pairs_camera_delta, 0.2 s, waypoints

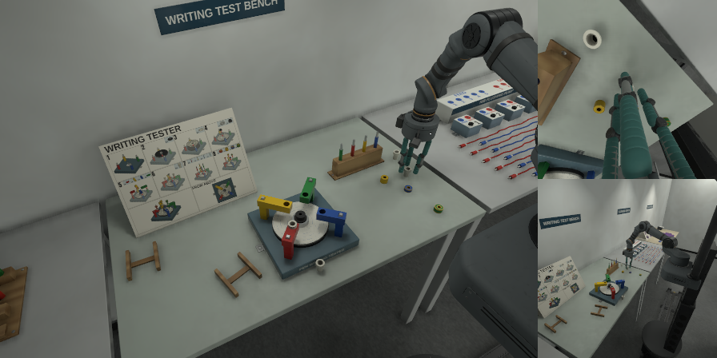R 486 -42 1123, 7 75 66, 95 -24 17, 39. Base. Camera 786, -7 -75 -66

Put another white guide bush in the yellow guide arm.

position x=+0 y=+2 z=+2 rotation rx=+0.2 ry=-0.1 rz=+0.0 | base forward=+0 left=+0 turn_left=+0.0
